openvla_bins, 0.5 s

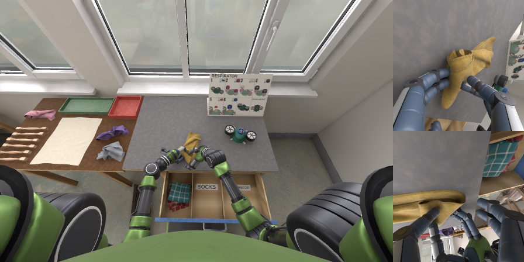R -46 176 847, -65 43 62, -11 75 -65, 70, tips 0 -45 146, 12 43 147, -12 42 147. L -83 141 871, 44 0 90, 51 -82 -25, 31, tips 0 24 145, 12 -23 146, -12 -23 146. Base. Head 0 57. Camera 1601, 0 -54 -84

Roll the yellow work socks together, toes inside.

128 128 128 128 128 128 142 128 129 128 128 128 128 128 128 128 130 128 131 135 133 125 32 128 124 128 128 131 128 128 130 128 128 128 128 128 128
